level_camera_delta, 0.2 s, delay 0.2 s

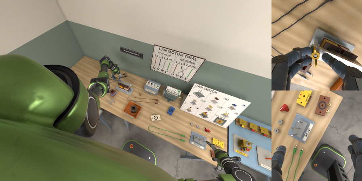R 501 786 -3, 23 97 12, 12 10 -99, 126, tips 0 -75 146, 12 74 147, -12 74 147. L -192 834 670, 0 100 0, 99 0 -11, 20, tips 0 19 146, 12 -19 147, -12 -17 146. Camera 982, 0 85 53, 100 0 0

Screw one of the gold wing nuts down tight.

R500500500500500500500i500500500m500500500 L500500500500500500522t500511500i500490500m500488500
